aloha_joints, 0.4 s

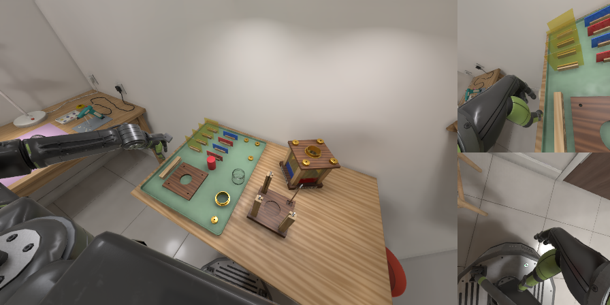R joints -35 13 -4 41 -91 9 -135, -64 -311 445, 37 52 -77, -37 -67 -64, 96, tips 15 -12 123, 21 106 124, 4 106 125, -13 107 122, -28 104 102. L joints 82 87 -103 114 45 -51 67, 429 446 916, 0 0 -100, -93 -36 0, 17, tips 15 -25 124, 15 -69 126, 6 -44 74, -10 -40 66, -22 -39 60. Torso joints 457. Base. Head 19 48. Camera 93 27 1425, 63 22 -74, 32 -95 0
[1.438, 1.523, -1.793, 1.989, 0.793, -0.895, 1.173, 0.17, 0.015, -0.025, 0.124, 0.015, -0.069, 0.126, 0.006, -0.044, 0.074, -0.010, -0.040, 0.066, -0.022, -0.039, 0.060, -0.610, 0.235, -0.069, 0.710, -1.596, 0.149, -2.359, 1.00, 0.015, -0.012, 0.123, 0.021, 0.106, 0.124, 0.004, 0.106, 0.125, -0.013, 0.107, 0.122, -0.028, 0.104, 0.102, 0.457, 0.000, 0.000, 0.000, 0.329, 0.837]

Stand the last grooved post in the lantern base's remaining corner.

[1.408, 1.493, -1.778, 2.092, 0.685, -1.169, 1.560, 0.18, 0.015, -0.025, 0.124, 0.015, -0.069, 0.125, 0.006, -0.044, 0.075, -0.010, -0.040, 0.066, -0.021, -0.039, 0.060, -0.610, 0.235, -0.069, 0.710, -1.596, 0.149, -2.359, 1.00, 0.015, -0.012, 0.123, 0.021, 0.106, 0.124, 0.004, 0.106, 0.125, -0.013, 0.107, 0.122, -0.028, 0.104, 0.102, 0.457, 0.000, 0.000, 0.000, 0.328, 0.837]
